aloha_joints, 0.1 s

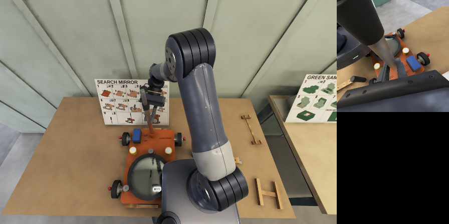R joints -24 50 81 29 92 29, 348 246 242, -74 20 -64, 27 96 0, 21. Torso joints 575. Base. Head 0 57. Camera 11 154 828, 54 0 -84, 0 -100 0
[-0.416, 0.873, 1.408, 0.506, 1.602, 0.500, 0.19, 0.575, 0.000, 0.000, 0.000, -0.001, 0.996]

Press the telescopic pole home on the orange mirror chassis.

[-0.416, 0.905, 1.407, 0.506, 1.573, 0.486, 0.08, 0.575, 0.000, 0.000, 0.000, -0.001, 0.995]
